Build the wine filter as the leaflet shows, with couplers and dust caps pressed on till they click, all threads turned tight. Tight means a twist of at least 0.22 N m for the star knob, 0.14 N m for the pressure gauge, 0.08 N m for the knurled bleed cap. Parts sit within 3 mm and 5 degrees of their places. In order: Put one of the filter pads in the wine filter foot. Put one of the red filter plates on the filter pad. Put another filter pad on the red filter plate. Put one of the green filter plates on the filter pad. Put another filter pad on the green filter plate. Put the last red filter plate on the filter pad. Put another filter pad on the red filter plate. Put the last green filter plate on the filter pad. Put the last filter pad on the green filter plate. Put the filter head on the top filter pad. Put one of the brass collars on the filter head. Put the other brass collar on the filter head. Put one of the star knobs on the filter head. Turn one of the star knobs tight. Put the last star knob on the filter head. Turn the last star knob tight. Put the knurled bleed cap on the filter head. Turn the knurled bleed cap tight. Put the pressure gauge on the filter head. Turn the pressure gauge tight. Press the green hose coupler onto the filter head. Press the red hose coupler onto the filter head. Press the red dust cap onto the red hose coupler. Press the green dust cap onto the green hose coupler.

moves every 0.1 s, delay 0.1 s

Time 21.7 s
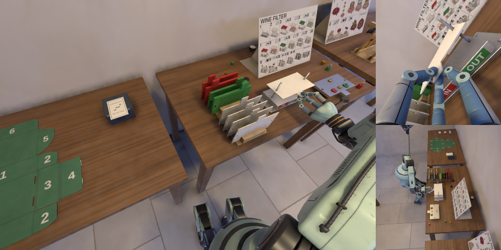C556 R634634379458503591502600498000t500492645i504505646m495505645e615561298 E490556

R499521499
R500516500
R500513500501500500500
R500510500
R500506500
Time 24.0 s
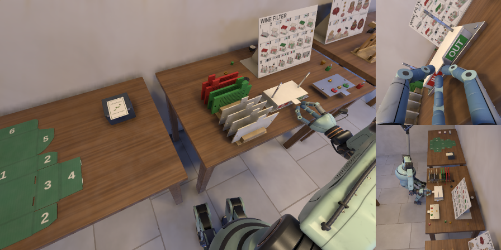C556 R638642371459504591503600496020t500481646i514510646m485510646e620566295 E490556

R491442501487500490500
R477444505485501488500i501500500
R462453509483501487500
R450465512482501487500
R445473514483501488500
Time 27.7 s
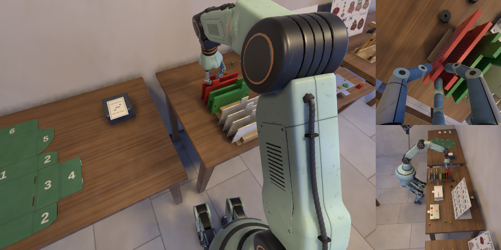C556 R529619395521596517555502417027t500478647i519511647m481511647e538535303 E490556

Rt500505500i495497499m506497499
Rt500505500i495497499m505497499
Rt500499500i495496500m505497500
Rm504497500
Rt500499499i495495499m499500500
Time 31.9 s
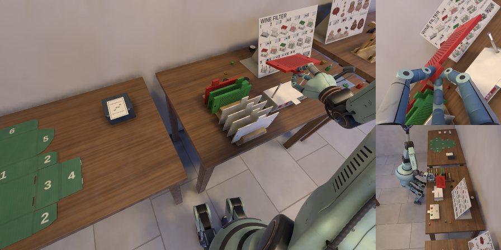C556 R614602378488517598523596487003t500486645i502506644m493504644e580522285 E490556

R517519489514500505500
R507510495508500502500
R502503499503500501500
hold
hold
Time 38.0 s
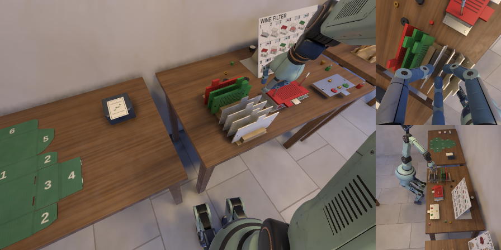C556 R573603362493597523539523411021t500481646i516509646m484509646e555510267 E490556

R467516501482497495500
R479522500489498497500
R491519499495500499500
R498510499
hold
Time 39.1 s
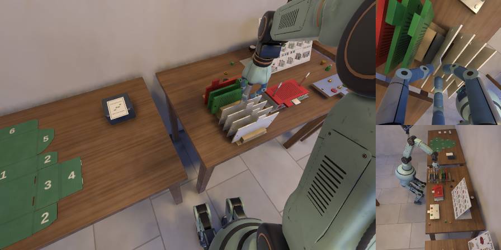C556 R560615361500600499543499410021t500481646i516509646m484509646e553517282 E490556

R500508500
hold
hold
Rt500504500i496498500m504498500
hold
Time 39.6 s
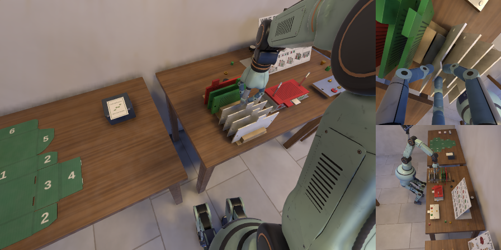C556 R560619361500600499543499410021t500481646i516509646m484509646e553518283 E490556

Rt500504500i496498500m504498500
Rt500504500i496497500m504498500
Rt500504500i496497500m504498500
Rt500504500i496497500m504497500
Rt500499500i497499500m504497500
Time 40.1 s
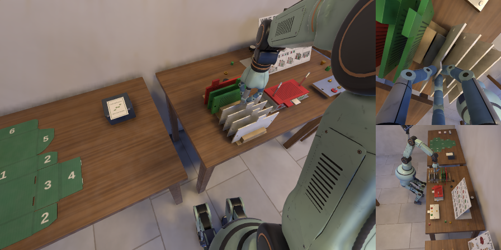C556 R560619361500600499543499410008t500488646i510506647m490506647e553518283 E490556

Ri500500499m504497500
Rm505497500
Rt500509496i489494494m510494494
Rt500524486i471483478m526484476
Rt500535473i460477457m537478455
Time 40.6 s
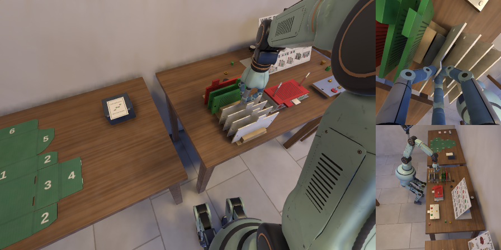C556 R560619361500600499543499410001t500488646i507504645m495504647e553518283 E490556

Rt500537470i460477451m539477449
Ri461477452m539477450
Rt500535471
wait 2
R500485500
R500470500
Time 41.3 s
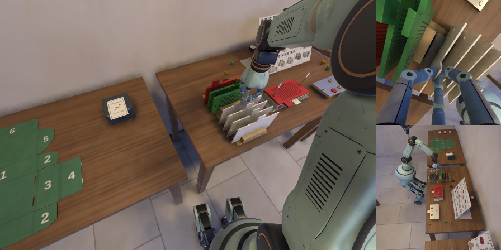C556 R560618360500600499543499410000t500490645i505503645m496503645e553518283 E490556

R502461499503500501500
R505458498506500503500
R513456497511500506500
R523458498517500508500
R531464501521500509500
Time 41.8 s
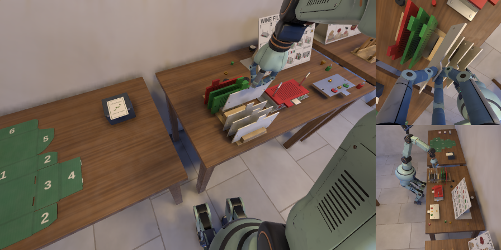C556 R564596360493599512542514410000t500490645i505503644m496503645e553512272 E490556

R537469506522500510500
R542479511522500510500
R546488514522500510500
R547499515521500510500
R548507515522500510500
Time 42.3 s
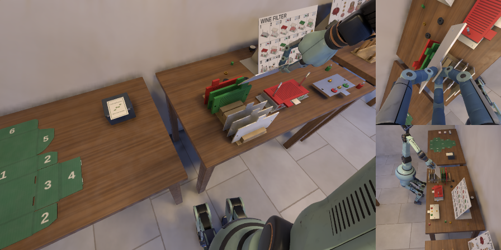C556 R586583367475583550535556425000t500490645i505504644m496503645e556509263 E490556

R546515514522500509500
R546521513522500509500
R544526512523500510500
R542531510523500510500
R539533508523500510500
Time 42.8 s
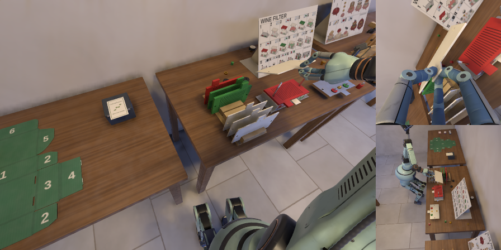C556 R610593374462550578521587455000t500490645i505504644m496503645e574516276 E490556

R538535507523501510500
R537536505522501510500
R533534504520500509500
R528530504517500507500
R521522504512500505500
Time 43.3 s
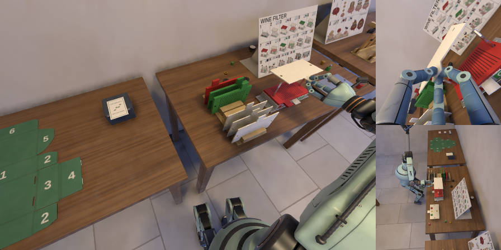C556 R630611378457509590504600492000t500490645i505504644m496503645e603540291 E490556

R511512502506500503500
hold
hold
R499499500500501500500
hold
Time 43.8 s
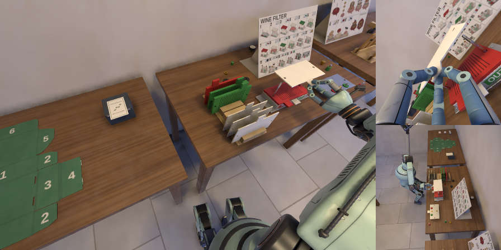C556 R635615379458500591500600500000t500490645i505504644m496503645e611550294 E490556

hold
R499507501498500500500
R499514501497500499500
R500514501
R500511500
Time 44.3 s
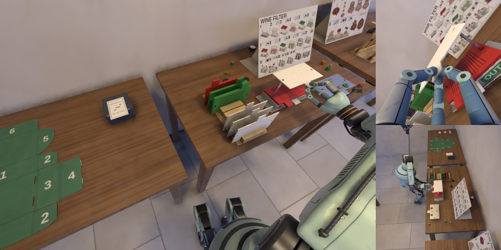C556 R634619379458502591501600498000t500490645i505504644m496503645e611551294 E490556

R500509500499500500500
R500507500
R500504500
hold
hold
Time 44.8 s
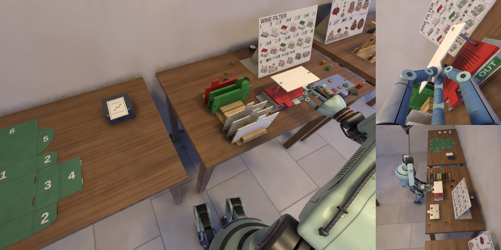C556 R634622379458503591501600497000t500490645i505504644m496503645e612554295 E490556

R500509500
R500519500499500499500
R500523499498500499500
R500521499498500499500
R501520500497500498500t500534472m539477451
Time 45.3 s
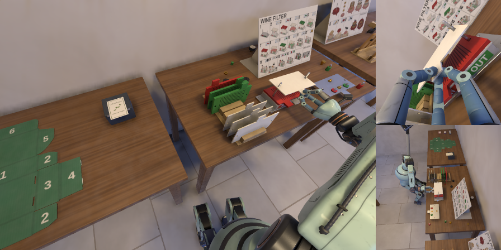C556 R634630379458505591502600495000t500490644i504504644m495503645e613557297 E490556

R501517500497500498500
R500513500496500498500
R500510500496500498500
R500505500
hold
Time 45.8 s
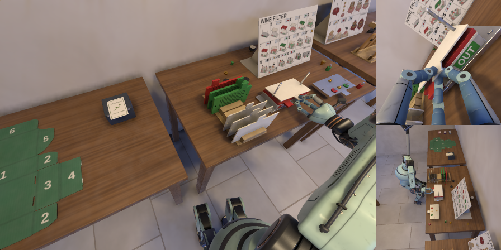C556 R635638379458512590506599489000t500490644i504504644m495503645e615561298 E490556

hold
R500500500t500519488i476485480m524486479
Rt500501500i499500500m501500500
Rt500498500i501501500m498501500
Rt500498500i502501500
Rt500499499i501500499m499500499
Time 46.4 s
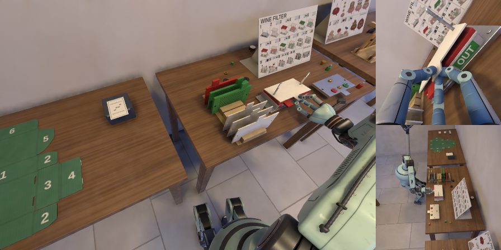C556 R635638379458512590506599489004t500488646i506505646m493505647e615561298 E490556

hold
R501501497
R503502493
R505502490
R506502488
R506501486t500489500i511505501m488506500
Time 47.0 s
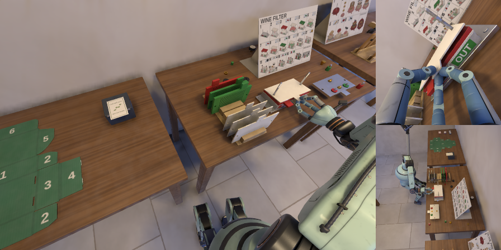C556 R636639376458512590506599489005t500487645i507506645m492505646e616561297 E490556

R507497483499500500500t500490501
R507481486495500499500t500493502i510505502
R503460493489499498500
R493448501484499497500i503501501m498501501
R479446506479498496500
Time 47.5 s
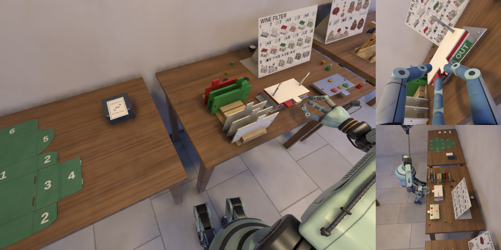C556 R639631369458520589507598481028t500477647i518511647m481511646e614551291 E490556

R466452511476498495500
R456461513476499494500
R450468515476499494500
R448473516475498495500
R447478517475498495500
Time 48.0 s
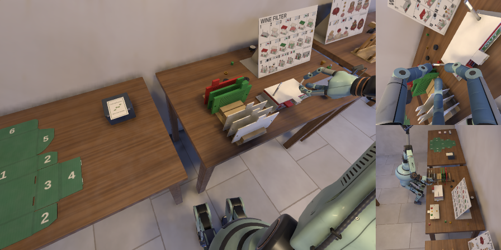C556 R620608374460559570517580443029t500477647i520511647m480512647e587525285 E490556

R446483518475499495500
R446490517476499496500
R446496517476499495500
R446503517476499495500
R447509517477499496500
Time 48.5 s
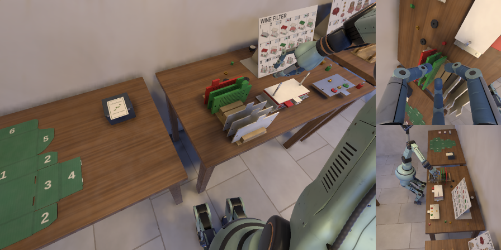C556 R590601383466587534525544414029t500477647i520511647m480512647e570522288 E490556

R449512517478499496500
R451513516480499496500
R462517512485499497500
R479521506491500499500
R492518502496500500500
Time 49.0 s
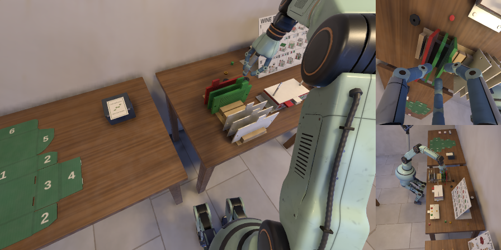C556 R564607390474596498530506405029t500477647i520511647m480512647e563537306 E490556

R498509500
hold
hold
hold
R501507501
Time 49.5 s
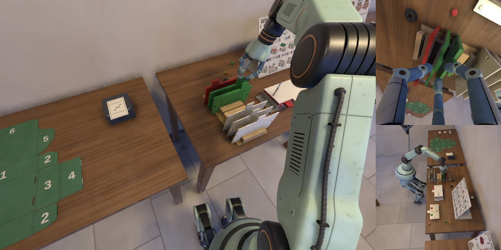C556 R561612390474596495530503405029t500477647i520511647m480512647e562540309 E490556

R502514501
R501516501
R500513500
R500507500
hold
